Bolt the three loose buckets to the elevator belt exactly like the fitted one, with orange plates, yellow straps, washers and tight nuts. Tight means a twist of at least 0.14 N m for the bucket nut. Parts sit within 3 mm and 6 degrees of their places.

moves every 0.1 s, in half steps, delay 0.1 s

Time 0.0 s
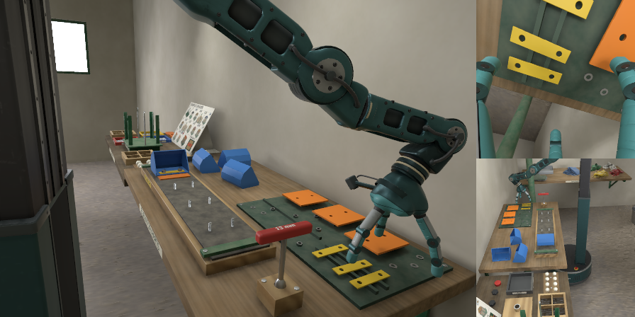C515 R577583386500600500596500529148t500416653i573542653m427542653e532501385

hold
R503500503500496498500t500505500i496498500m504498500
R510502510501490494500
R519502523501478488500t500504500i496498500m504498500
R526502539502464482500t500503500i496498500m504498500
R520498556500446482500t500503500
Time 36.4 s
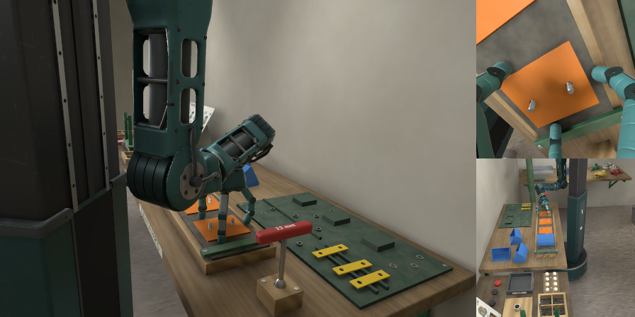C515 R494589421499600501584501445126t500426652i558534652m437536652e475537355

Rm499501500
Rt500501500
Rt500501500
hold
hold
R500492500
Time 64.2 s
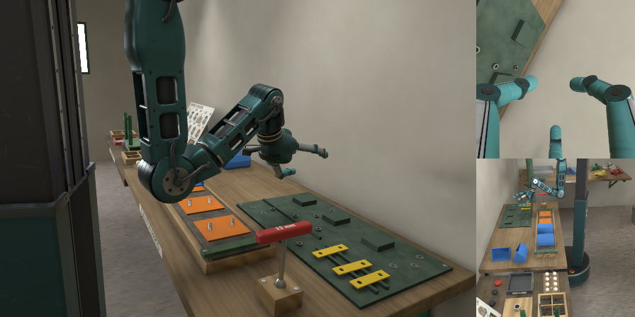C515 R544556453564544563544412517076t500465653i527516652m436537653e467549389

R557518423521574534500m509495500
R551520419521574534500m510494500
R545520418521576534500m510494500
R541522417523576534500m510494500
R536524416525576534500m510494500
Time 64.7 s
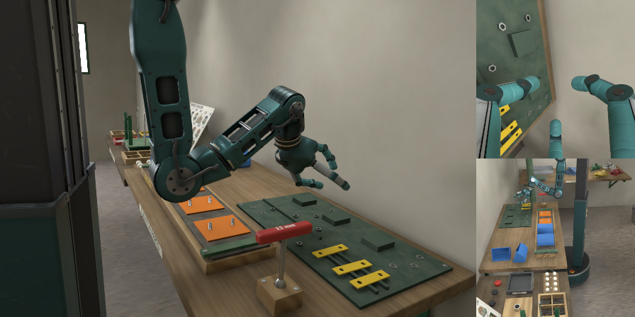C515 R559561430578558521561431461065t500467653i528516652m450529653e471549390

R531526417525576534500m510494500
R526528420525576534500m510494500
R520530421527578535500m510494500
R515530424528578537500t500502499i497498499m503499499
R513528427530578538500t500509497i489494496m509495497
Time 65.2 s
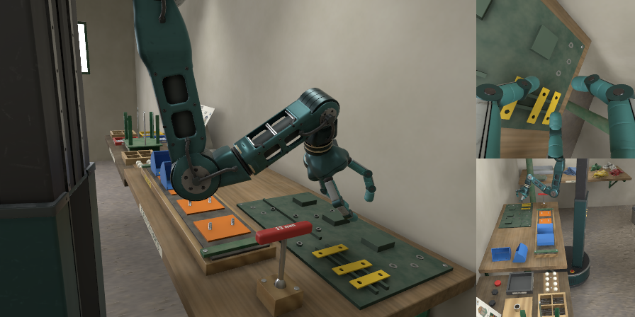C515 R566569406557581488531464412054t500467653i528516652m465520653e481547390

R510530430533578536500t500499500i501500500m503498500
R506534436533576536500m503498501
R505534442531572536500
R503534451528564531500
R502534466523550524500
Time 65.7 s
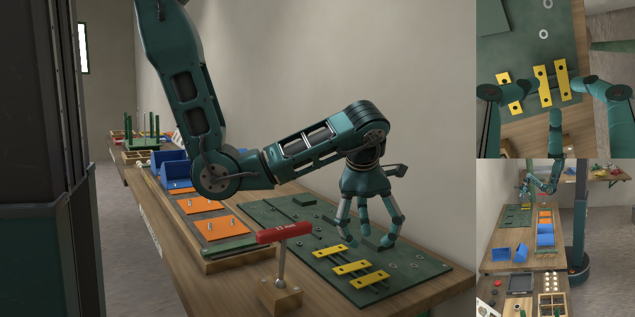C515 R568579387511599491464496407050t500467652i528516652m471517652e494544383

R501530480515530514500
R500524490507514506500
hold
R500504500500502500500
hold
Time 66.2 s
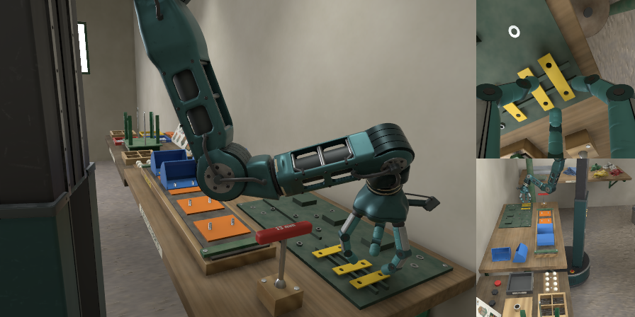C515 R567585383501600500446500416050t500467652i528516652m471517652e495543381

hold
R500512500
R500526500
R500536500500498500500
R498540500
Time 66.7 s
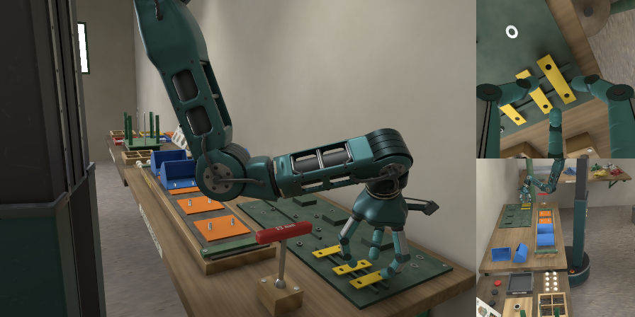C515 R568589383500600500445500416050t500467652i528516652m471517652e494544381

R500532500
R500520500
R500508500
hold
R500502500t500502500i499499500m502499500
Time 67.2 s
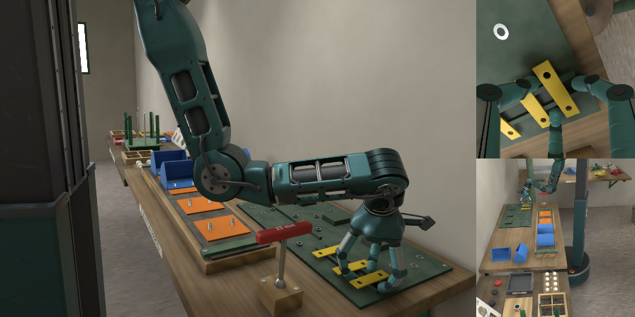C515 R567595383500600500446500416050t500467652i528516652m471517652e493544381

Rt500505500i497498500m504498500
hold
Rt500502500i497498500m504498500
Rt500499500i497498500m504498500
Ri497498500m504498500
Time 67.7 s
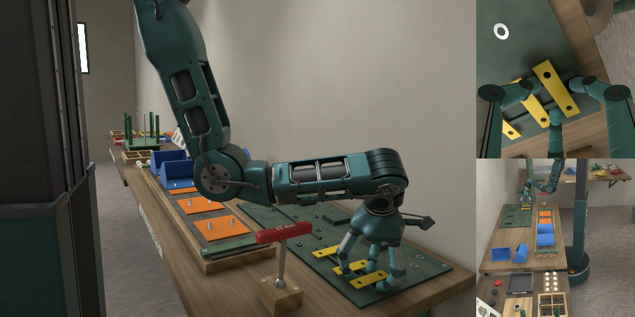C515 R567595383500600500446500416043t500469653i525515652m474515652e493544381

R500502500498500500500i497498501m500500501
Ri497498501m499500500
Ri496498500
Ri495497500
Ri495497500
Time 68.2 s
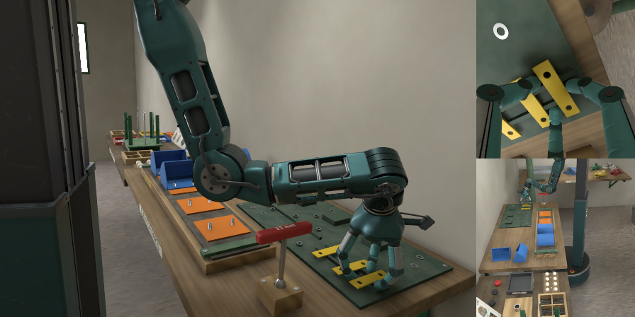C515 R567595383500600499446500416040t500468653i520512653m474515652e493544382

Ri495497500
R500502500t500502500i498499499m502499500
Rt500504499i496497498m505497499
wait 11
R500494500
R500486502
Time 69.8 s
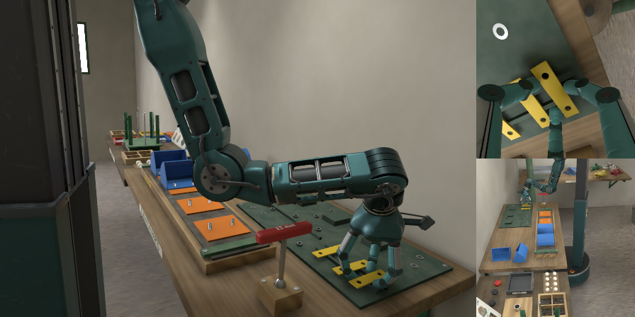C515 R567595383500600499446500416037t500469652i518510653m475515652e493544382

R497474505502492500500
R490468510502480500500
R477466519502460500500
R466468531502438500500
R469474538502430498500
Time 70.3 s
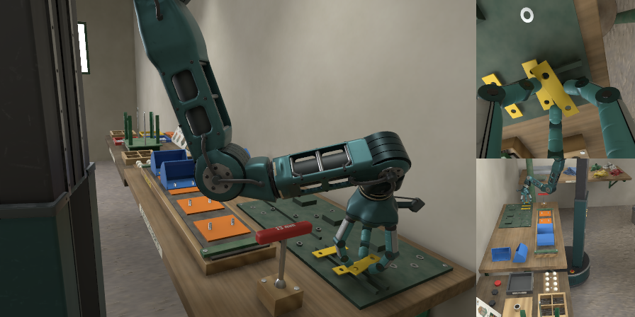C515 R563587387500600501473501404036t500470652i518511653m476514652e494543382

R481478547501428494500
R508480563503430480500
R533482579503434468500
R538484593501434461500
R530488601495432460500
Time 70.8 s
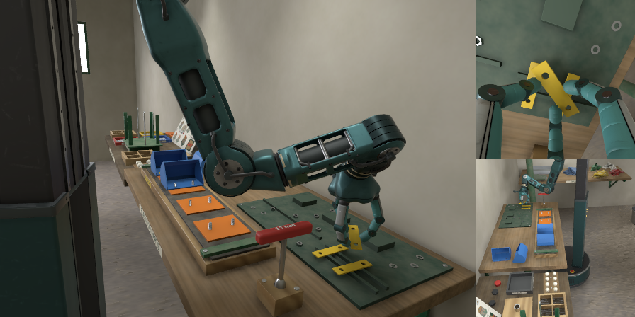C515 R565582403517598505531500405035t500471652i518511653m476514652e497543385

R518490602489428459500
R510492599485426458500
R502494591479426456500
R497494584473424455500
R494494572469424456500
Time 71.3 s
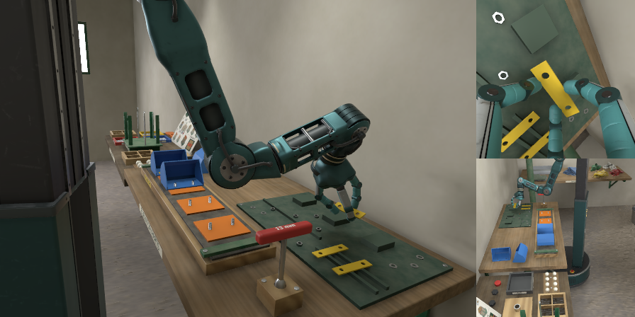C515 R570580430548587514578466447035t500471652i518511653m476514652e496543395

R492492564465422457500
R488490553460422458500
R483490545457422462500
R477490540453422465500
R470488534450424468500
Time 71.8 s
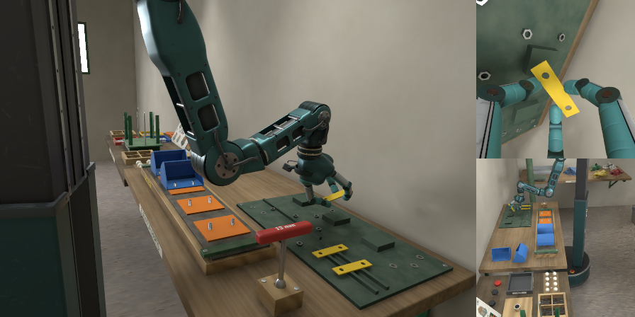C515 R566577447564571529563430534035t500470652i518511653m476514652e488544402

R462488530447426473500
R455488527444426477500
R442488528441426478500
R432488528442428483500
R422490529444430485500
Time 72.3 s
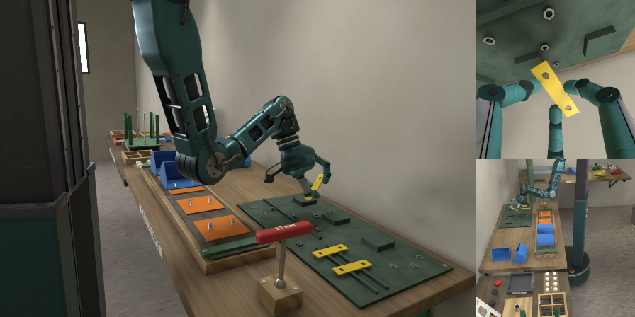C515 R554574454558574534510453588035t500471652i518511653m476514652e482545405

R411490529447432488500
R399492528451432491500
R393494529457434492500
R388500524464438494500
R385502519468438497500
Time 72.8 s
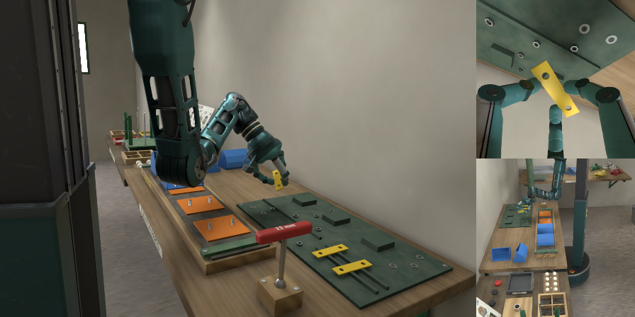C515 R527572462545584530449497586035t500471652i518511653m476514652e472547403

R385506511469438501500
R383510500470438504500
R384514486472438508500
R391518475473438510500
R405520474475436511500
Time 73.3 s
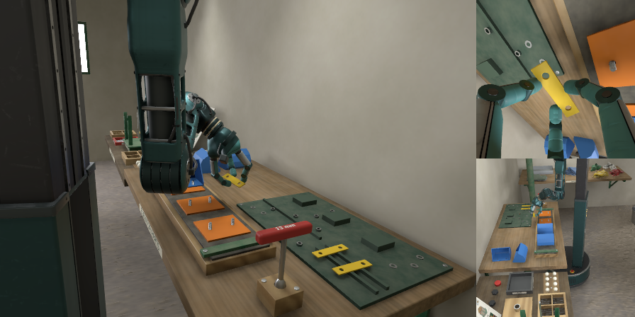C515 R495574462527593526410515541035t500471652i518511653m476514652e465549395

R422518484480432508500
R437510508491422504500
R445504533500412502500
R449502546504406501500
R450500546506406501500
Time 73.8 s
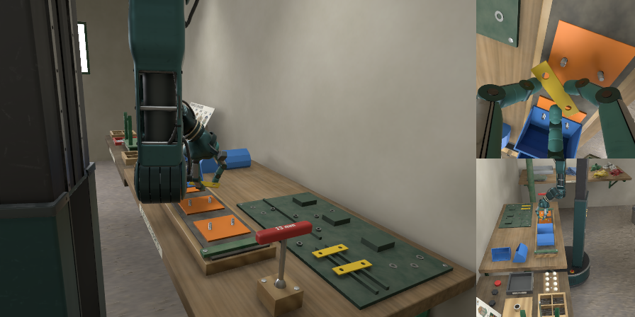C515 R476578464506596526406514469035t500471652i518511653m476514652e466549384

R456500541505418503500
R465498535505434503500
R476498525505454503500
R486500517504470501500
R494500509502486500500
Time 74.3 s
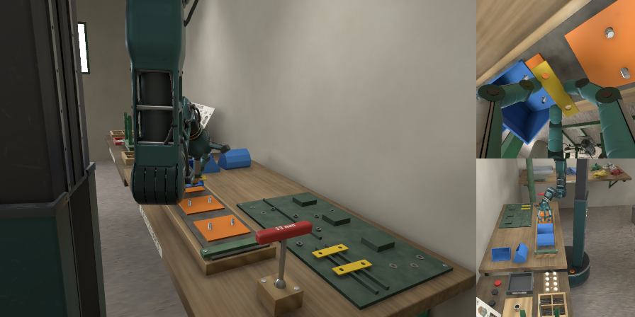C515 R465578473487595527444515419035t500471652i518511653m476514652e465549382

hold
hold
R493504511
R486510524
R479516540500502502500
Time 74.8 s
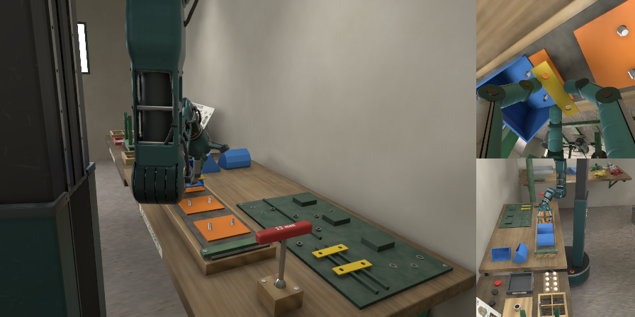C515 R464578475487595527445516418035t500471652i518511653m476514652e465549383

R474520551
R474520550500502502500
R479518538
R489516522
R494512507
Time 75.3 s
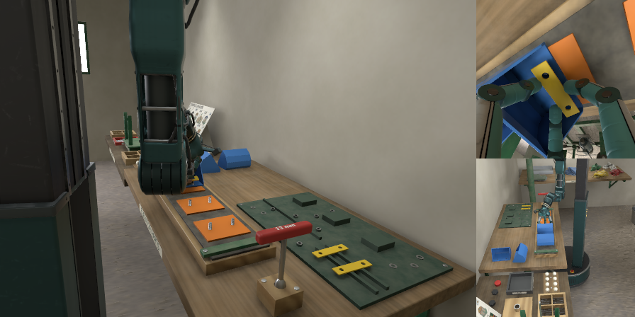C515 R458584487486595527443514419035t500471652i518511653m476514652e464549393

R498508502
R500502500
hold
hold
R500502500
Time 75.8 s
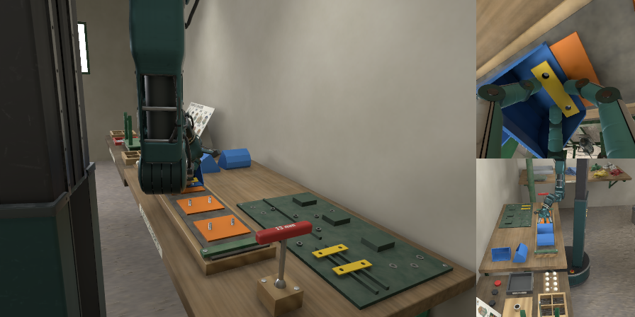C515 R458585488486595527443515419035t500471652i518511653m476514652e464549394

R500504500
R500502500
R500502502i496498498m502499499
Rt500500499i500500499m500500499
Rt500498500i506503500m497502500
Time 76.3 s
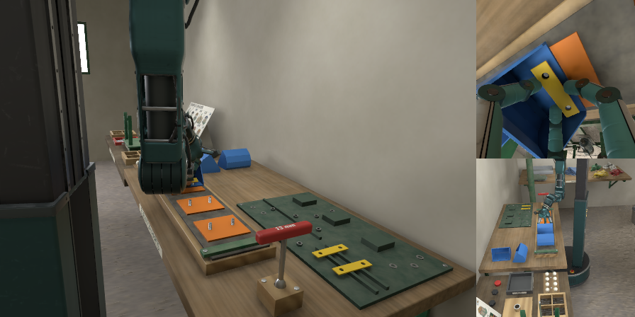C515 R458585488486595527443515419035t500471652i518511652m476514652e464549394

Rt500496500i510506500m495503500
Rt500496501i511506501
Ri511506502
R500500500t500497501i505503501m497502501
R500492498
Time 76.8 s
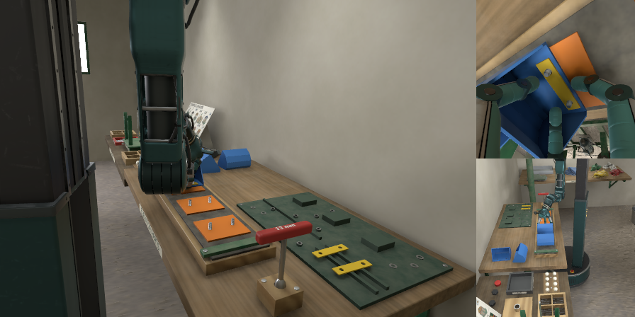C515 R458585488485595527443515419050t500466653i528516652m472516652e464549394

R503484495t500499500
R507474487t500501500
R511466480i499500500m501500500
R518456465
R525450452
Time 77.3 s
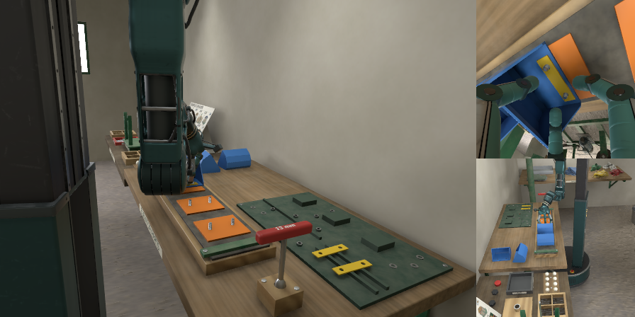C515 R459579484485595527443515419051t500466653i530517653m470517653e464549393

R526448450
R523454454
R516468465
R511482480
R504492493
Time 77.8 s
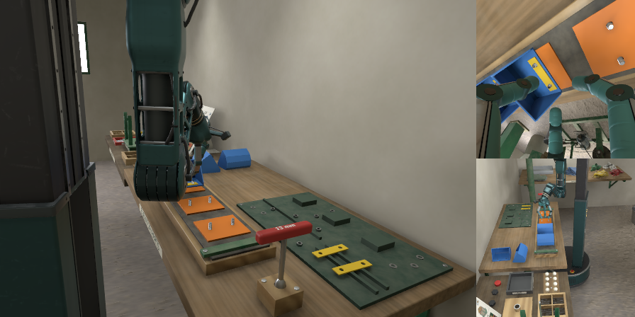C515 R465567472486595528443515419051t500466653i529517653m471517653e465549386

R502498498
hold
R500500500
hold
Rt500493502i506504502m494504502
Rt500476504i520512504m480512504
Rt500464503i534520502m466520502
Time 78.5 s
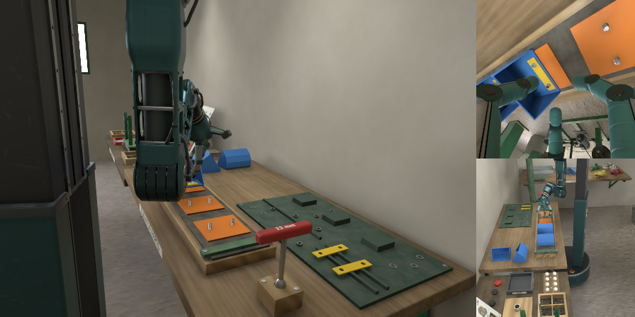C515 R466567472486595527443515419058t500462654i532519654m468519654e465549386

Rt500462498i536521497m464521497
Rt500473495i525515495
Rt500485496m487507496
hold
Ri502501500
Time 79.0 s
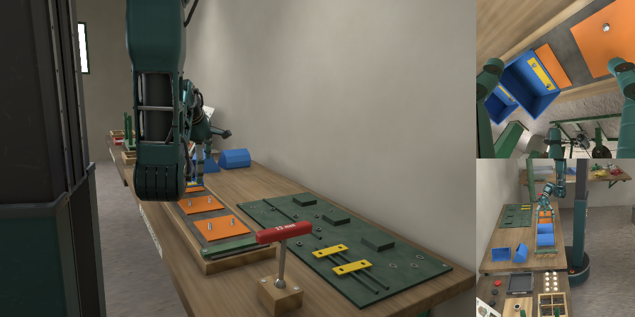C515 R466567472486595527443515419148t500418653i571541653m429541653e465549386

hold
Rt500501500i499499500m501500500
R507500495500504500500t500511500i493496500m506497500
R516500491500506500500t500513500i490494500m510494500
R533502481498512502500t500511500i490494500m510494500
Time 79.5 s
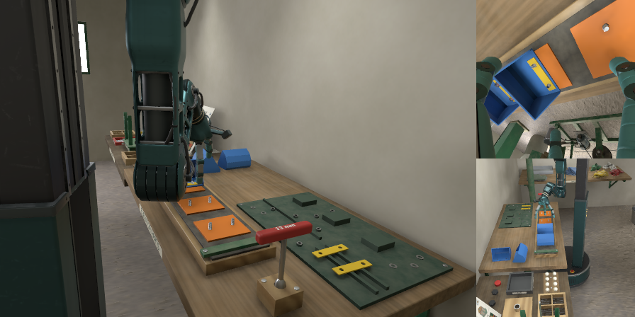C515 R467567472486595527442515420141t500422653i568540653m431540653e465549385

R554504469495520503500t500507500i490494500m510494500
R577504458493528503500t500505500i490494500m510494500
R596506450494536501500t500504500i490494500m510494500
R605508444492540500500t500505500i490494500m510494500
R608508441491540502500t500507500i490494500m510494500
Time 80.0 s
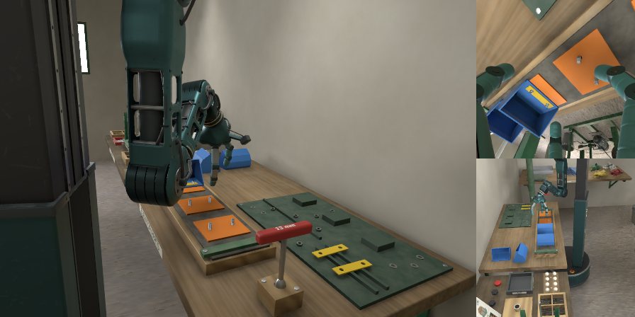C515 R483568463489596526426510433111t500433653i554531653m446531653e463549381

R608510441491540502500t500508500i490494500m510494500
R607510442491540502500t500509500i490494499m510494499
R609510443491540502500t500509499i490494494m510494494
R609510443492540500500t500509500i490494490m510494490
R610512441490540500500t500508500i489494486m511494486
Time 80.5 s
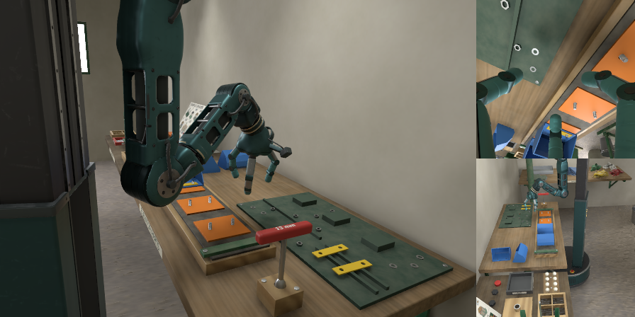C515 R515571445496598522405503468075t500447652i536521649m464521649e463549386

R610512441489540502500t500511495i490494489m510494489
R609514443491540502500t500512491i491495494m510494494
R609514443491540502500t500511488i491495498m509495498
R610514441489540502500t500512489i495497500m505497500
R609516443490540500500t500510493i495497500m505497500
